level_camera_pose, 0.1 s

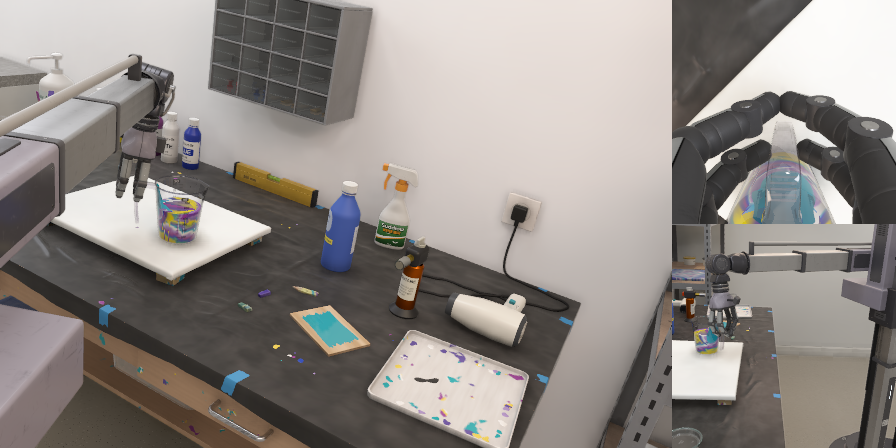R -369 543 1283, -15 99 -5, -33 0 94, 0, tips 18 -9 146, 18 4 146, -18 16 146, -18 -16 146. Camera 691, 6 39 92, 99 -16 0
R408636571485599495467500594000t500500500i500500500m500500500r500500500

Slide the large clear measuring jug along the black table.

R410636567486599493454500589000t500503499i500496498m500495498r500505498
